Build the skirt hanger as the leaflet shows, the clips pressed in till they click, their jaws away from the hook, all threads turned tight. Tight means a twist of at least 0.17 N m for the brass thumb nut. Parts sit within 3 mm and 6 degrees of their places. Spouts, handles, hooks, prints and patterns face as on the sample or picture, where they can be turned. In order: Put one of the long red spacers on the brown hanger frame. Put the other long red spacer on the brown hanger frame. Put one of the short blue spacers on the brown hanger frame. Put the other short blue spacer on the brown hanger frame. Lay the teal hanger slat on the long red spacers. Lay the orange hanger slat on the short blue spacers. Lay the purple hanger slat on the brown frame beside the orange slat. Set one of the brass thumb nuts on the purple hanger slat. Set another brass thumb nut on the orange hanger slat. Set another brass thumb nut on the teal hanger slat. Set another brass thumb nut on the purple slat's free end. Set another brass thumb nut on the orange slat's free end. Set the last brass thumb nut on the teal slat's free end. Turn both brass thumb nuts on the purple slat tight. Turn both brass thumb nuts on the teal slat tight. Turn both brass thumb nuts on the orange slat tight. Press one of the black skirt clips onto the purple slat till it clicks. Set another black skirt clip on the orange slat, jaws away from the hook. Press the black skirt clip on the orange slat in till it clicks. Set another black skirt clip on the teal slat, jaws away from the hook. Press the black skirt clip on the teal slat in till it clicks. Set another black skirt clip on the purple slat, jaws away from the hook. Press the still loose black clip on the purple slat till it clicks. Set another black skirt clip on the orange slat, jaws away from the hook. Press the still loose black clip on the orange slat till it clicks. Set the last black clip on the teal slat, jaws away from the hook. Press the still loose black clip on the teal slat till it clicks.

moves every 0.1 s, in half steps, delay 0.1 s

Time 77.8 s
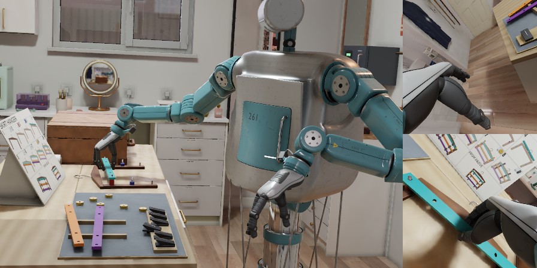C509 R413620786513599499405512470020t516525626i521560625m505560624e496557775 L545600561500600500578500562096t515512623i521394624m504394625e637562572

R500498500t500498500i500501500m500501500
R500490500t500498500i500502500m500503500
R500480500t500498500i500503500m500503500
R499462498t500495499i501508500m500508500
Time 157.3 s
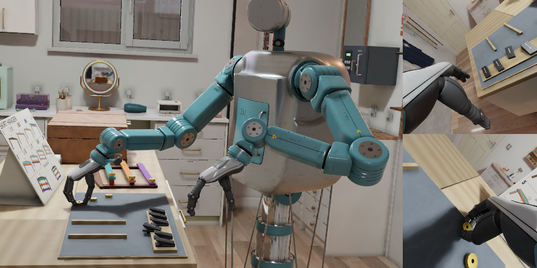C509 R409626682500600500405500468017t516532624i524564625m506564625e486575739 L512600593500600500592500540096t515512623i521394624m504394625e604562580

R500474500
R500458500
R500456500i499494498
R500466500
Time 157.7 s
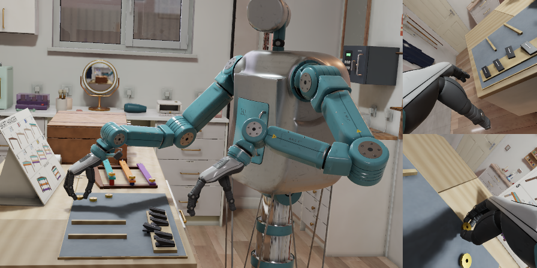C509 R409621682500600500405500468017t515532624i524564625m506564625e485575740 L512600593500600500592500540096t515512623i521394624m504394625e604562580

R499480498
hold
hold
R500500500
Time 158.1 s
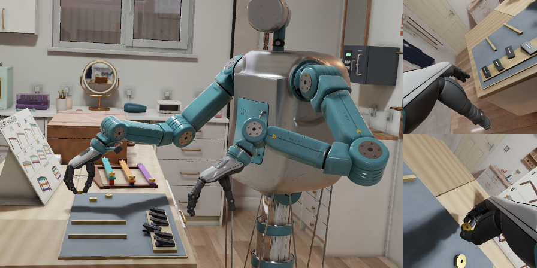C509 R409616682500600500405500468017t515532624i523563625m506564625e484574741 L512600593500600500592500540096t515512623i521394624m504394625e604562580

hold
R500498500
R500492500
R501480502
R500464506
R503454514500502500500
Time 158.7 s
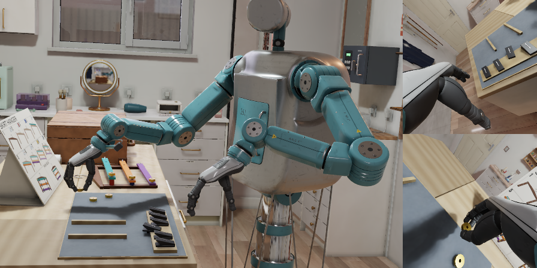C509 R409613682500600500405500468017t515532624i523563625m506564625e484574741 L512600593500600500592500540096t515512623i521394624m504394625e604562580

R506458532500506500500
R511470553499510498500
R516484577499512498500
R520496593500514500500e522518575
